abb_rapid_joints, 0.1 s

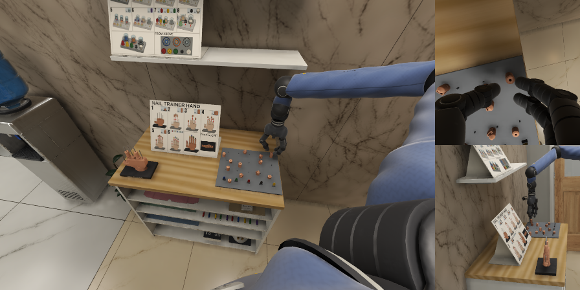R joints 113 74 -129 110 -75 -3 -95, 596 -600 80, -1 -7 -100, -78 -62 5, 22, tips 0 -23 176, 15 22 178, -15 22 178. Torso joints 744. Head -26 43. Camera 129 -46 744, 65 -31 -69, -43 -90 0
MoveAbsJ [112.8,74.3,-129.4,110.3,-74.5,-3.5,-94.7], vmax, fine, tool0;
g_MoveTo 22.4;
Set_thumb [0.0,-23.3,176.3];
Set_index [15.2,21.6,177.9];
Set_middle [-15.2,21.5,177.7];
Set_torso [743.7];
Set_head [-25.8,43.3];

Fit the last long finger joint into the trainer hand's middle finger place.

MoveAbsJ [112.1,74.2,-129.5,109.1,-74.2,-3.8,-96.3], vmax, fine, tool0;
g_MoveTo 22.6;
Set_thumb [0.0,-22.7,176.3];
Set_index [15.2,21.7,177.8];
Set_middle [-15.2,21.6,177.7];
Set_head [-25.6,43.3];
